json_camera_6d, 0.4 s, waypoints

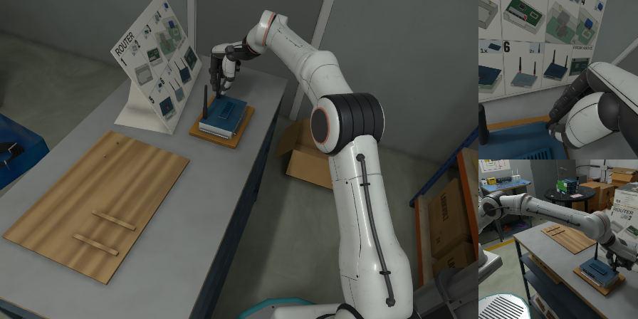R -69 -241 1063, -24 71 67, -57 -66 49, 0, tips 16 49 177, 27 77 178, 9 63 99, -14 59 89, -31 59 80. Camera 726, 11 -66 -74
{"arm": {"position": [-0.069, -0.241, 1.063], "rotation": [-0.787, 0.264, -0.558, -0.570, -0.658, 0.493], "gripper": 0.000, "thumb": [0.016, 0.049, 0.177], "index": [0.027, 0.077, 0.178], "middle": [0.009, 0.063, 0.099], "ring": [-0.014, 0.059, 0.089], "little": [-0.031, 0.059, 0.080]}}

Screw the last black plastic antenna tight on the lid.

{"arm": {"position": [-0.069, -0.240, 1.062], "rotation": [-0.787, 0.264, -0.557, -0.570, -0.657, 0.493], "gripper": 0.003, "thumb": [0.022, 0.046, 0.176], "index": [0.022, 0.082, 0.179], "middle": [0.009, 0.063, 0.099], "ring": [-0.014, 0.059, 0.089], "little": [-0.030, 0.059, 0.079]}}
